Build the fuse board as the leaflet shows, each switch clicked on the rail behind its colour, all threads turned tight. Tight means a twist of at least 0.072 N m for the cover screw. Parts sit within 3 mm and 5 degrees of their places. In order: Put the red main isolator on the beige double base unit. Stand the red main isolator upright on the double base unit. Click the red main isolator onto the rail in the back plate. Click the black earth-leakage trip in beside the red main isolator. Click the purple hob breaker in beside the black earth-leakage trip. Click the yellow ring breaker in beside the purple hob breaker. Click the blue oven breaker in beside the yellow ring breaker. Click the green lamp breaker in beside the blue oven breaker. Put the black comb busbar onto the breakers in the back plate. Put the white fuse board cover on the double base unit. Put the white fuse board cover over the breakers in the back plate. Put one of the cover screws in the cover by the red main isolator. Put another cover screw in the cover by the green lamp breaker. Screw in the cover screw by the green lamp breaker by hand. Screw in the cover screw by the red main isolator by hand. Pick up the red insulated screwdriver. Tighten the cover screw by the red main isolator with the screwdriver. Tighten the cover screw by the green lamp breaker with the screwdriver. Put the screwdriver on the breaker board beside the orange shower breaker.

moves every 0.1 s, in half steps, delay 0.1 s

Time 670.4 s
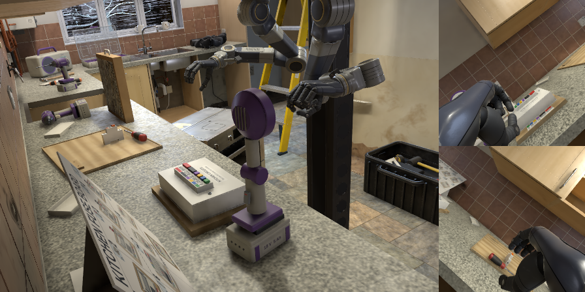C522 R467579625454576455445436446050t515514624i521579625m504580625r487580622l472582609e577569656 L543579490438577484574564519000t518463606i519443608m506457574r490460566l479461559e574584566

done
